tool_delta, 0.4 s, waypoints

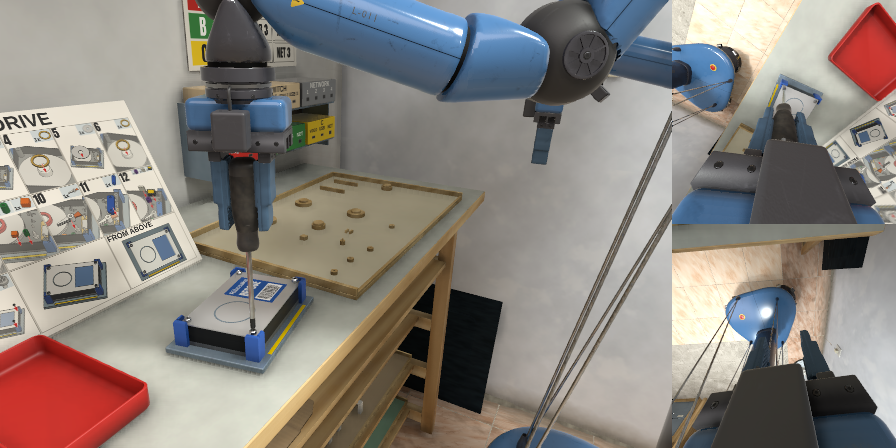R 430 210 967, -1 100 0, 39 0 92, 45. L -93 172 469, 0 100 -1, -100 0 7, 30. Base. Camera 360, 1 36 93, 100 -2 0

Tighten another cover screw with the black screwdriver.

L500500502500500417470 B500500500
